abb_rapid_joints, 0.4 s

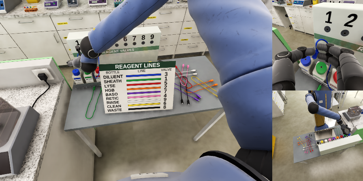R joints 109 11 -126 111 -32 -54 -111, 870 151 1006, 84 31 -45, 31 -95 -6, 3, tips 0 -18 159, 15 6 162, -15 9 162. Torso joints 696. Base. Camera 132 -24 1507, 62 -16 -77, -25 -97 0
MoveAbsJ [108.6,10.9,-126.1,110.5,-31.6,-54.4,-111.1], vmax, fine, tool0;
g_MoveTo 2.9;
Set_thumb [0.0,-18.0,158.7];
Set_index [15.2,6.0,161.5];
Set_middle [-15.2,8.9,161.9];
Set_torso [696.5];
Set_base [0.0,0.0,0.0];

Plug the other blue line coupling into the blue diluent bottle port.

MoveAbsJ [99.1,3.1,-124.0,107.1,-42.3,-85.2,-111.4], vmax, fine, tool0;
g_MoveTo 0.0;
Set_thumb [0.0,-5.1,151.7];
Set_index [15.2,-5.9,153.7];
Set_middle [-15.2,-3.6,154.5];
Set_torso [698.1];
Set_base [0.0,-0.1,-0.1];
